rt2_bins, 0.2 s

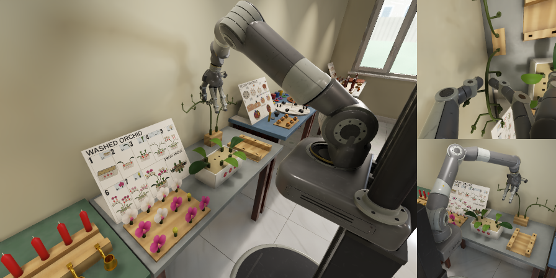R 732 -203 300, 29 -2 -96, -94 17 -29, 10, tips 0 -19 176, 30 125 157, 0 15 179, -30 124 157. Base. Camera 24 621 642, 56 -67 -48, -76 -65 3

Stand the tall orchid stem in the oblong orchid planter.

0 129 128 127 128 128 128 255 128 130 128 128 128 128 128 125 127 128 128 128 128 128 128
